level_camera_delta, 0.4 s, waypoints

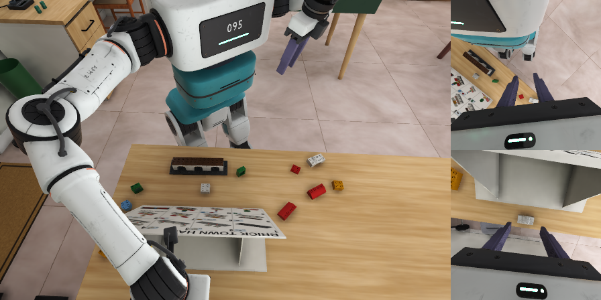R -91 617 11, -1 100 1, 100 1 -5, 80. L 190 401 587, -15 98 14, 68 0 74, 41. Base. Camera 741, 1 83 56, 100 -1 0

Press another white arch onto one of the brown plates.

R500557498499500500500 B500500500
